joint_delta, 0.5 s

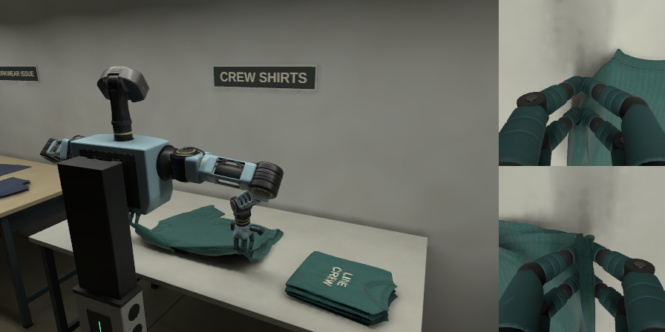R joints 91 93 -136 131 50 -53 -126, 289 -338 106, 12 1 -99, -99 4 -12, 0, tips 18 -4 131, 19 9 132, -19 8 132, -19 -6 131. L joints 71 75 -114 131 -132 60 67, 315 263 105, 12 0 -99, 99 -3 12, 0, tips 19 4 131, 19 -5 133, -19 -6 133, -19 5 132. Torso joints 832. Base. Camera -874 -880 865, 87 39 -30, 40 -92 -2

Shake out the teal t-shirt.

R431473453481424556564500t500528481i500459468m500460468r500538470 L426487466487427466546500t500474482i500541466m500542466r500460468 B500500500
